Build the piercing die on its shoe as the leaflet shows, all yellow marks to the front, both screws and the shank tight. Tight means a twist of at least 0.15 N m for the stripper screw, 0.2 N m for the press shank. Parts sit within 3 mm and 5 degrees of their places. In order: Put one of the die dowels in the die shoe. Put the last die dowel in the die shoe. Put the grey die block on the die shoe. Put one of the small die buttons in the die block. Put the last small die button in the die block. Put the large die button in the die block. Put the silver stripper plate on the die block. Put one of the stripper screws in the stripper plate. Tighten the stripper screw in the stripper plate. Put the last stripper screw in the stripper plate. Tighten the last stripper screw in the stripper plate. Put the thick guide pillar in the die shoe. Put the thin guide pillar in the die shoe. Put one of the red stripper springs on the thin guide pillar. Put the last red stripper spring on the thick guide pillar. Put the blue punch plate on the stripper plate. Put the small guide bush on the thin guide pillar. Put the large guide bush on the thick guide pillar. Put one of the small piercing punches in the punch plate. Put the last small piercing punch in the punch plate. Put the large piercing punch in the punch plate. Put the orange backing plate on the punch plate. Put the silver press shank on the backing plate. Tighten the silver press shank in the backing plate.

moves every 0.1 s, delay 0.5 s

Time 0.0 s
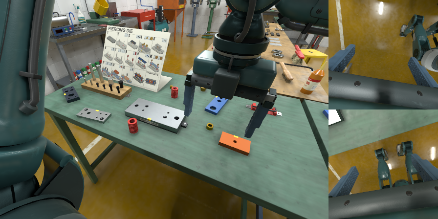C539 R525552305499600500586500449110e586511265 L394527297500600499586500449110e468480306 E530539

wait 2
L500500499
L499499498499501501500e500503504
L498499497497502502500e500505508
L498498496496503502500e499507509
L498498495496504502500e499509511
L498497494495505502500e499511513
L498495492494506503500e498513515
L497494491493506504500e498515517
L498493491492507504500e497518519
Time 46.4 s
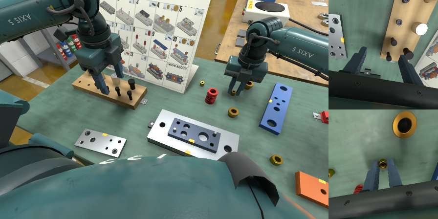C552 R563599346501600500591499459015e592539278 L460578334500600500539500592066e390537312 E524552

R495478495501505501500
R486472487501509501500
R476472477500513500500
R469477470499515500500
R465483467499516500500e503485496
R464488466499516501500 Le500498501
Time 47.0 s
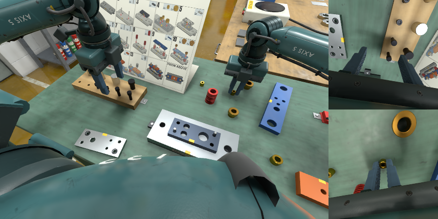C552 R562596345501600500590500457014e593536277 L460578334500600500539500592066e390537311 E524552

R463491465499515501500
R463493465500515501500
R462495465500516500500
R462496464499516500500
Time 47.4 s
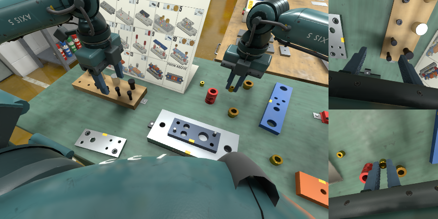C552 R551585335501600501580500440014e596530275 L460578334500600500539500592066e390537312 E524552

R463498464499515501500
R464501465500515501500
R466504468500515501500
R474509476500511501500
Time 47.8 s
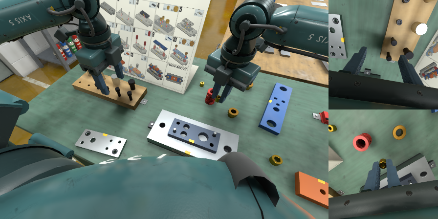C552 R535582320501600501564500423014e594526276 L460578334500600500539500592066e389537311 E524552

R484513485499507500500
R493509493
R498503498500501500500
hold
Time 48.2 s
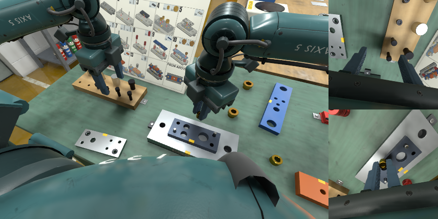C552 R518581305501600500544500410014e587524280 L460578334500600500539500592066e389537311 E524552

hold
hold
R500502501
R500504501
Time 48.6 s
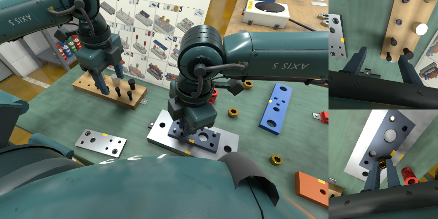C552 R512585299501600500536499407014e584526281 L460578334500600500539500592066e390537311 E524552

R500505501
R500505501
R500505500
R500505500
R500505500
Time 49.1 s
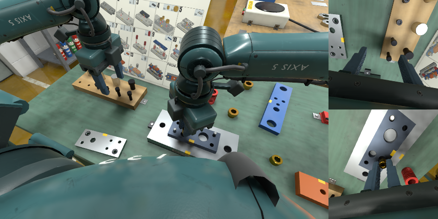C552 R512586299501600500536500407014e584526282 L460578334500600500539500592066e390537311 E524552

R500504500
R500505500
R501506499
R501504500
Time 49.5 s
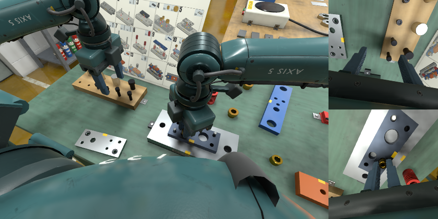C552 R512588300501600500536500407014e584527282 L460578334500600500539500592066e390537311 E524552

hold
hold
R501500500500500500511
hold
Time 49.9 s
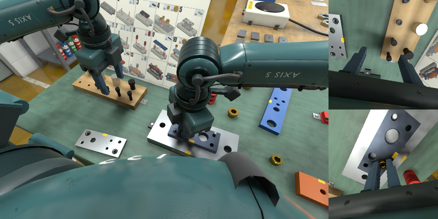C552 R512590300501600500536500407014e584528282 L460578334500600500539500592066e390537311 E524552

hold
hold
hold
R503494499500499500500
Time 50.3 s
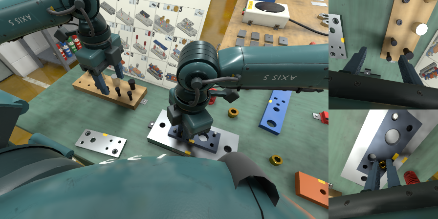C552 R512591300500600500536500407017e584529282 L460578334500600500539500592066e390537311 E524552

R509484497500497500500 L501500500500500500466
R523480494500494500500 L508500499500501501500
R539484491500491500516 L519500498501501502500
R549489489500489500500 L533500497502501503500
R553493487499488500500 L544500496502501504500e543498536
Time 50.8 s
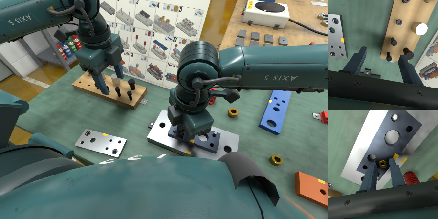C552 R512591300501600500536500407025e584528282 L460578334500600500539500592066e390537311 E524552

R553496487499488500500 L550501495502501505500
R553499487500488500500 L552501495502501505500
R552502487500488499500 L552501495502501504500e558487525
R552504487499488499500 L551501496503502504500e557474518
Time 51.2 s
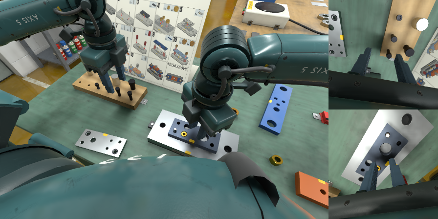C552 R525583296500600501546500411031e599525272 L466578333498600501540500592040e397537319 E524552

R550509488499488499500e526508452 L551500499503502504500e559476513
R548515488500488500500e521509453 L552501503502501504500e560480507
R537521491500490500500 L550503508502501503500e556483502
R521524495500493499500 L549504514501501502500
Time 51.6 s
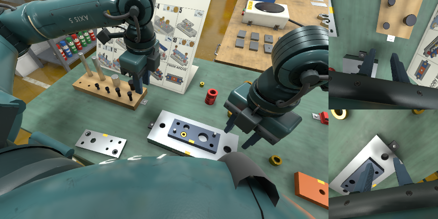C552 R548582290500600501562501421041e617528253 L488579331491600504542501591032e422535333 E524552

R509518498500496499500 L544506524
L537508535
R500501500 L529509540
L522511541
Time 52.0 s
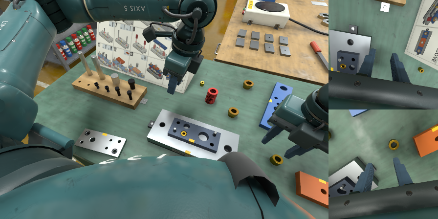C552 R570587285500600500575500433041e626532233 L511579331484598507544500590032e448525336 E524552

L515514536
L509517528501500500500
L505519520
L501521514
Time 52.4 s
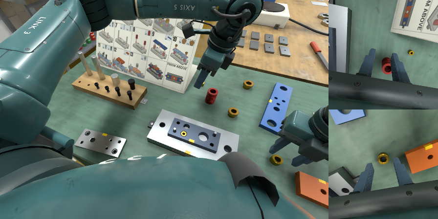C552 R573593284500600500578500437041e627534231 L529581342482598507544501590032e465527334 E524552

L500516508
L499507503
hold
hold
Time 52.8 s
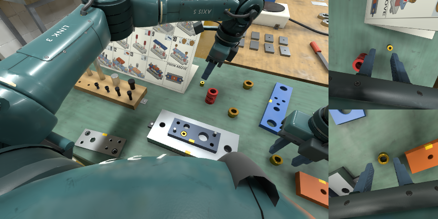C552 R573593284500600500578500437041e626534231 L536588356482598508544501590032e473531332 E524552

L500501501
L500508501
L501515500500501499500
L501517500
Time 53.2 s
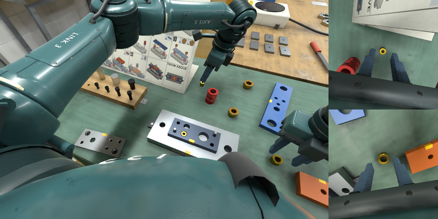C552 R573593284500600500578500437041e627534231 L536593358482598508544500590032e474533332 E524552

L500514500
L500508500
hold
hold
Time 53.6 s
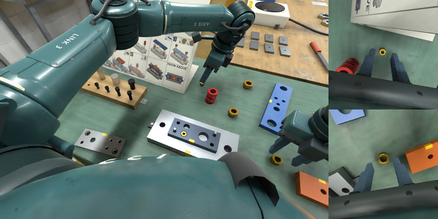C552 R573593284500600500578500437041e626534231 L536596359483598508544500590032e474535333 E524552

L500500500500500500468
hold
hold
hold
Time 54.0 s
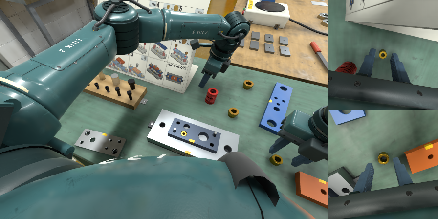C552 R573593284500600500578500437041e627534231 L536600359483598508545500590032e474537333 E524552

hold
hold
hold
hold
L500488498
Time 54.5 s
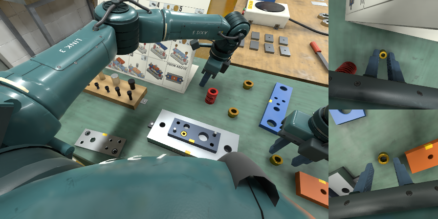C552 R573593284500600500578500437041e627534231 L536600359483598508545500590015e474537333 E524552

L499475494
L495467484
L490467473
L485475462
L481485455
L479493452
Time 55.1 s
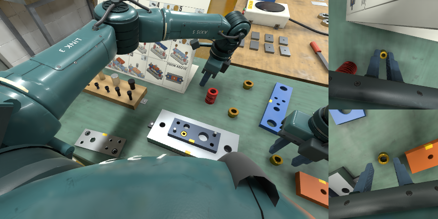C552 R573593284500600500578500437041e626534231 L536597358484598508545500590014e473534333 E524552

L479497452
L479499451
L480499451e489495501
L480501451
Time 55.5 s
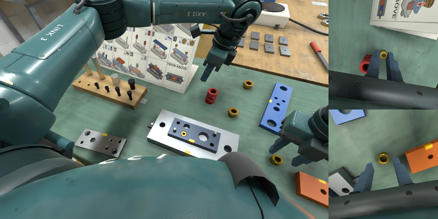C552 R573593284500600500578500437041e627534231 L531585345484598509545499589014e464528335 E524552

L480504454
L485510465
L491513478
L496509489
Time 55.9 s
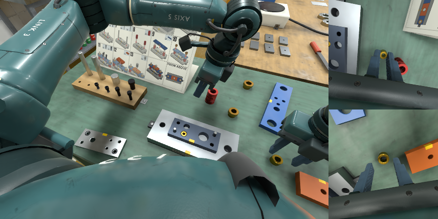C552 R573593284500600500578500437041e627534231 L521583324484598509545499589014e457526336 E524552

hold
hold
L500501500
hold
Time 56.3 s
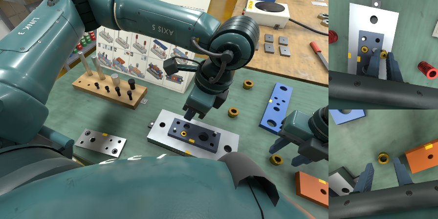C552 R573593284500600500578500437041e627534231 L514585307483598509545499589014e457527336 E524552

L501502500
L501503500499500499500
L501504500
L500504500
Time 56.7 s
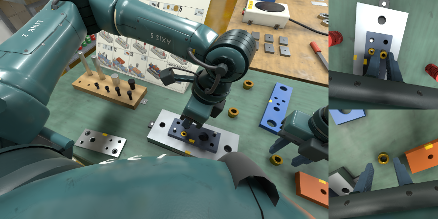C552 R573593284500600500578500437041e627534231 L513587305483598509545500589014e457528336 E524552

L500505500
L500505500
L500505500
L500507500
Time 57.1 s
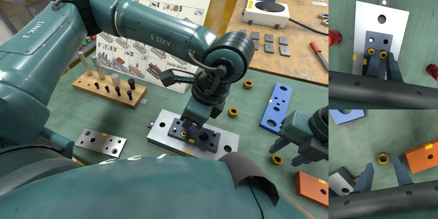C552 R573593284500600500578500437041e627534231 L514588305484598508545500590014e457529336 E524552

hold
L499500501
hold
hold
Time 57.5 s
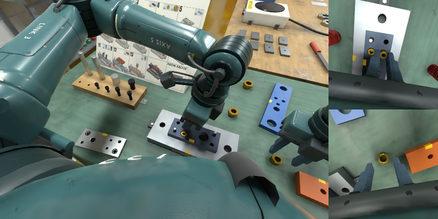C552 R573593284500600500578500437041e627534231 L514589305484598508545500589014e457529336 E524552

hold
hold
hold
hold
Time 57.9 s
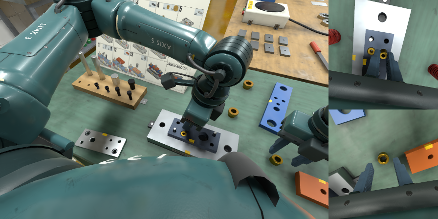C552 R573593284500600500578500437041e627534231 L514589305484598508545500589014e457529336 E524552

L499501501
L499502500
L499503500
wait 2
L499503501
hold
L499503500
L500503500
L499503500
hold
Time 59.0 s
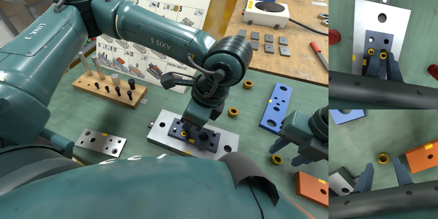C552 R573593284500600500578500437041e626534231 L514589305484598508545500590014e457529336 E524552

L498503499
L498503500
L497503501
L498503501
L498503502
L499504502
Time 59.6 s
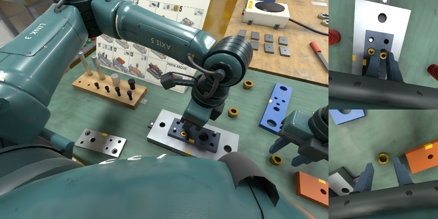C552 R573593284500600500578500437041e626534231 L514589305484598508545500590014e457529336 E524552

hold
L500503502
L501503502
L502503501
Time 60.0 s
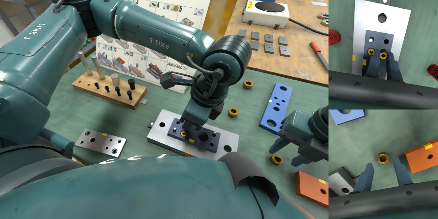C552 R573593284500600500578500437041e626534231 L514589305485599508545500589014e456529336 E524552

hold
L501503500
hold
L500503501
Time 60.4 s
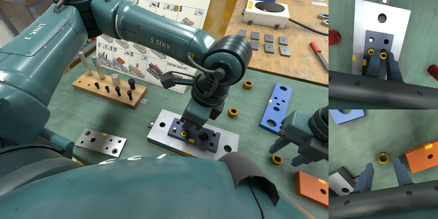C552 R573593284500600500578500437041e627534231 L514589305484598507545501590014e457529336 E524552

hold
L500504500
L500505500
hold
L499502500
L499503500500499501500
